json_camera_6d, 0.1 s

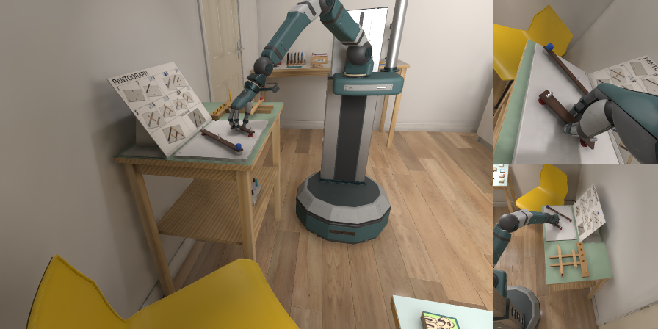R -23 -152 1041, -3 88 48, -79 27 -54, 17, tips 15 32 126, 21 64 127, 4 64 127. Base. Camera 1174, -7 -89 -46
{"arm": {"position": [-0.023, -0.152, 1.041], "rotation": [0.608, 0.397, -0.687, -0.793, 0.273, -0.544], "gripper": 0.017, "thumb": [0.015, 0.032, 0.126], "index": [0.021, 0.064, 0.127], "middle": [0.004, 0.064, 0.127]}, "base": [0.000, 0.000, 0.000]}

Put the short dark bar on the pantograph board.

{"arm": {"position": [-0.023, -0.152, 1.041], "rotation": [0.608, 0.396, -0.687, -0.793, 0.274, -0.544], "gripper": 0.022, "thumb": [0.015, 0.029, 0.125], "index": [0.021, 0.069, 0.126], "middle": [0.004, 0.069, 0.126]}, "base": [0.000, 0.000, 0.000]}
